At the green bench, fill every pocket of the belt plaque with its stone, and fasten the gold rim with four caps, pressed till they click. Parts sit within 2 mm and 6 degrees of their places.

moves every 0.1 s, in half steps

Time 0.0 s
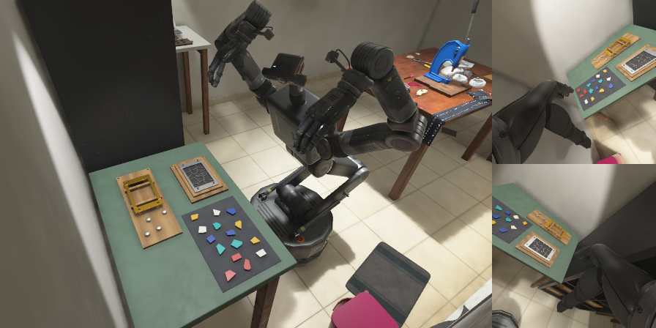C541 R491612495500600500414500449096t515488623i521606624m504606625r487607622l472604602e488604571 L550607408500600500586500551096t515512623i521394624m504394625r487393622l472396602e623614433

R501498504 L501498504
L496498501
L490496497
L477496490
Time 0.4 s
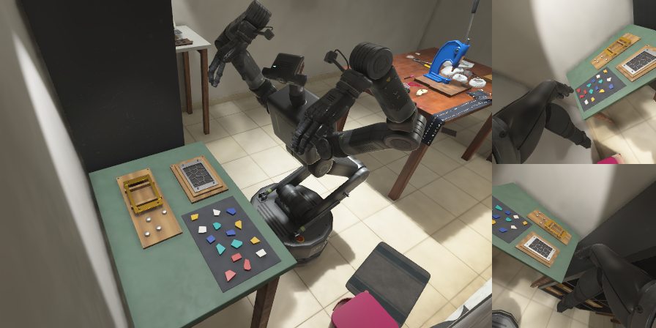C541 R492612495500600500414500449096t515488623i521606624m504606625r487607622l472604602e488604571 L548607407500600500586500551096t515512623i521394624m504394625r487393622l472396602e622614433

L463496480
L462498479
L472498486
L486498495
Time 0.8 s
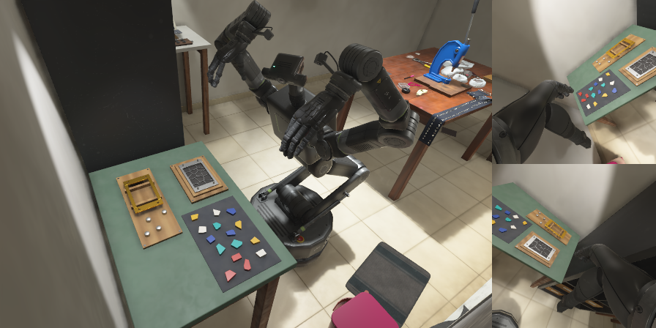C541 R491612495500600500414500449096t515488623i521606624m504606625r487607622l472604602e488604571 L541607403500600500586499551096t515512623i521394624m504394625r487393622l472396602e616611433

hold
hold
R501498502
hold
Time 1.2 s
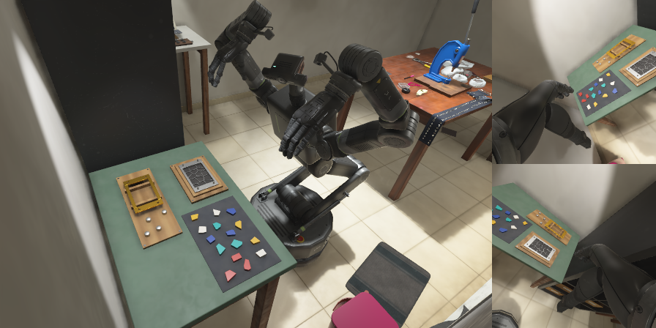C541 R492612495500600500414500449096t515488623i521606624m504606625r487607622l472604602e488604571 L541607403500600500586500551096t515512623i521394624m504394625r487393622l472396602e616611433

hold
hold
L501494504
L502494506
hold
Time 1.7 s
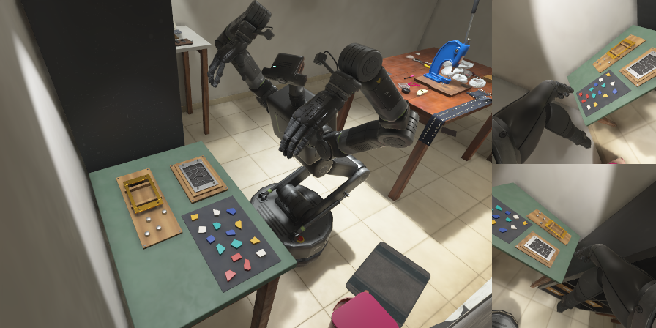C541 R491612495500600500414500449096t515488623i521606624m504606625r487607622l472604602e488604571 L541607403500600500586500551096t515512623i521394624m504394625r487393622l472396602e616611433

hold
hold
B501502500
B506508500
B512516500
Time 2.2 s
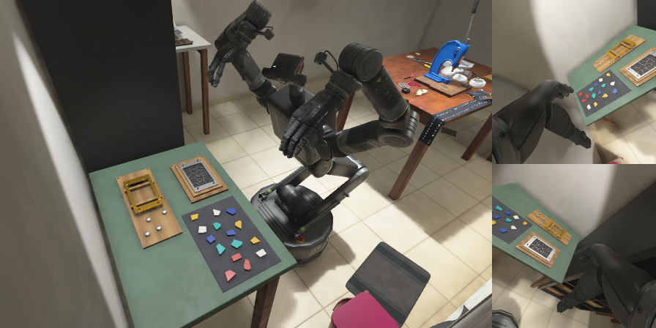C541 R491611495500600500414500449096t515488623i521606624m504606625r487607622l472604602e488604569 L541607402500600500586500551096t515512623i521394624m504394625r487393622l472396602e616611431

L499500496 B519525500
B524532501
B530540501
B534545501
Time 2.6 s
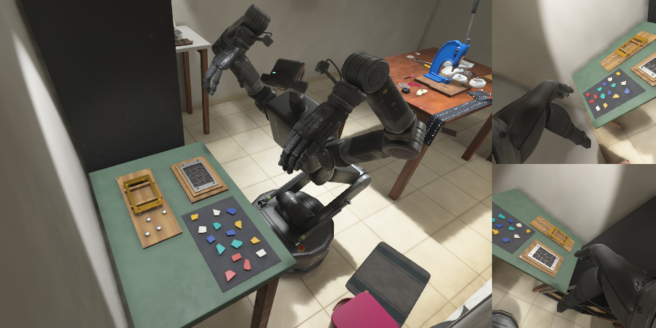C541 R490612481500600500414500449096t515488623i521606624m504606625r487607622l472604602e486604553 L540607389500600500586500551096t515512623i521394624m504394625r487393622l472396602e614611415

B538550501
B540553501
B541555501
B542555501
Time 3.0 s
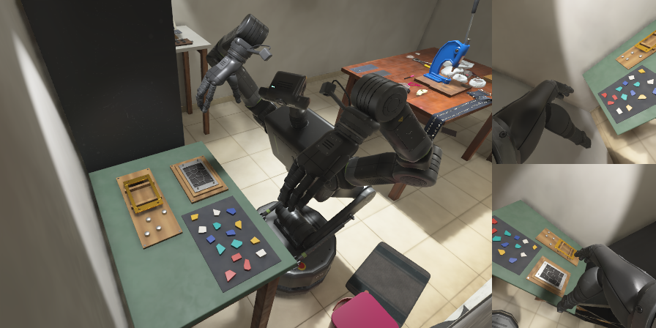C541 R487612450500600500414500448096t515488623i521606624m504606625r487607622l472604602e483604525 L537607358500600500586500552096t515512623i521394624m504394625r487393622l472396602e612611388

B541554501
B539552501
B536549500
B533544500
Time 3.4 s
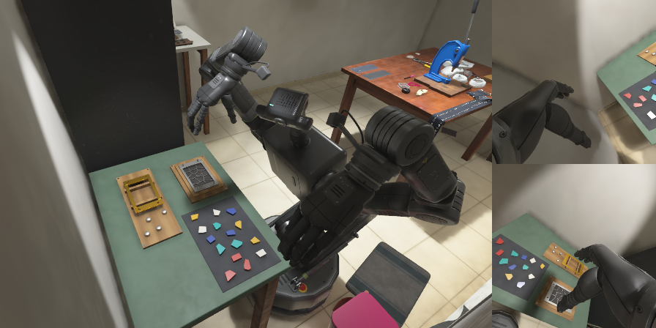C541 R484612421500600501414500448096t515488623i521606624m504606625r487607622l472604602e480604497 L534607329500600500585500552096t515512623i521394624m504394625r487393622l472396602e609611360

B529537501
B523530501
B518523500
B511515500
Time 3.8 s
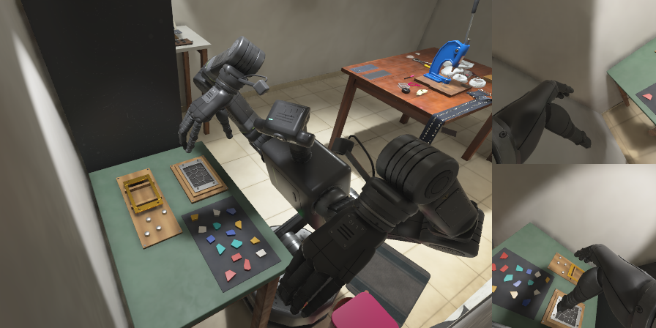C541 R482612404500600501415500448096t515488623i521606624m504606625r487607622l472604602e478604481 L533607312500600500585500552096t515512623i521394624m504394625r487393622l472396602e607611343

B505507500
hold
hold
hold
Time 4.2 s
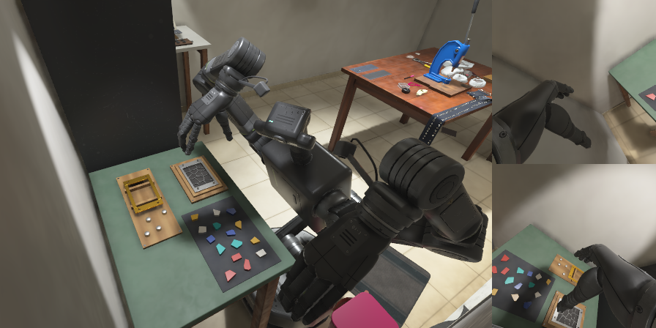C541 R482612403500600500415500448096t515488623i521606624m504606625r487607622l472604602e478604478 L533607311500600500585500552096t515512623i521394624m504394625r487393622l472396602e607611341

hold
hold
hold
hold
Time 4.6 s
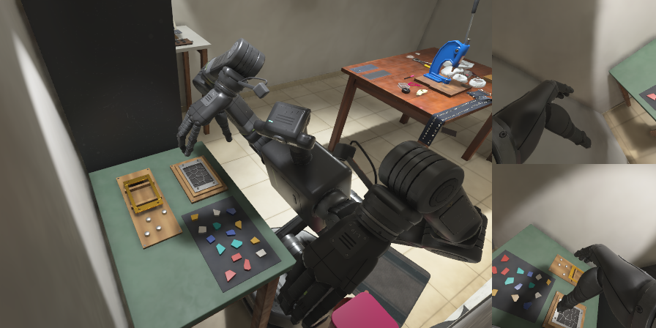C541 R482612402500600501415500448096t515488623i521606624m504606625r487607622l472604602e478604478 L532607310500600500585500552096t515512623i521394624m504394625r487393622l472396602e607611341

hold
E493505
L501498502 E471523
E438549
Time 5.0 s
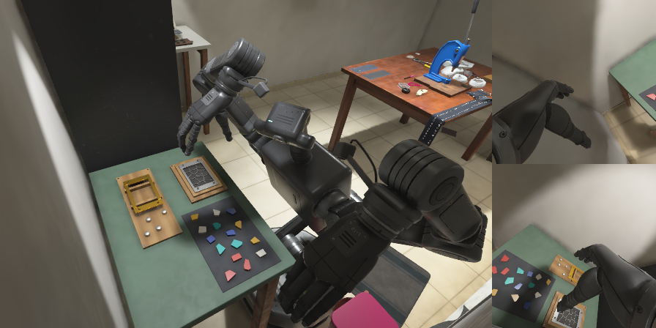C541 R482612402500600500415500448096t515488623i521606624m504606625r487607622l472604602e478604478 L533607310500600500585500552096t515512623i521394624m504394625r487393622l472396602e607611341

E405576
E384593
E380596
R500498503 E395584
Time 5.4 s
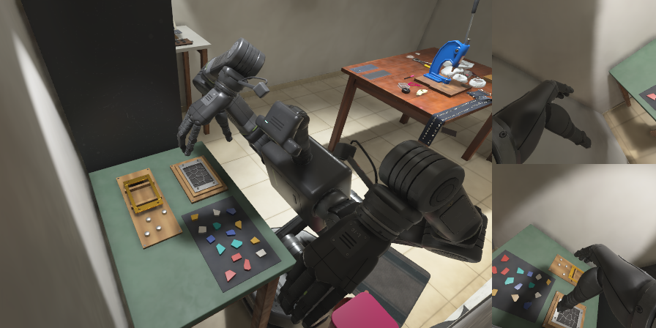C541 R482612402500600500415500448096t515488623i521606624m504606625r487607622l472604602e478604478 L533607310500600500585500552096t515512623i521394624m504394625r487393622l472396602e607611341

E426559
hold
hold
hold
